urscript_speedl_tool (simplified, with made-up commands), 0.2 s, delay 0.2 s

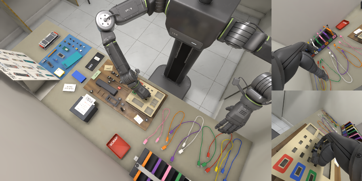R 30 868 304, 3 100 3, 82 -1 -58, 9, tips 15 24 91, 15 53 92, 5 38 54, -8 36 48, -18 34 44. L 347 609 105, 0 100 0, 58 0 81, 81, tips 13 10 103, 18 -89 104, 3 -90 105, -11 -90 102, -24 -88 86. Base. Camera 1738, -3 93 36, 100 3 0

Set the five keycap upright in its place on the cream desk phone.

right: speedl(in_tool([0.003, -0.002, 0.000, 0.00, 0.00, 0.00]), a=5)
right: rq_move(230)
right: set_thumb([-0.004, -0.019, 0.007])
right: set_index([-0.004, 0.023, 0.008])
right: set_middle([0.000, 0.000, 0.000])
right: set_ring([0.000, 0.000, 0.000])
right: set_little([0.000, 0.000, 0.000])
left: speedl(in_tool([0.000, 0.000, 0.000, 0.00, 0.00, 0.00]), a=5)
left: rq_move(0)
left: set_thumb([0.000, 0.000, 0.000])
left: set_index([0.000, 0.000, 0.000])
left: set_middle([0.000, 0.000, 0.000])
left: set_ring([0.000, 0.000, 0.000])
left: set_little([0.000, 0.000, 0.000])
set_base([0.000, 0.000, 0.00])
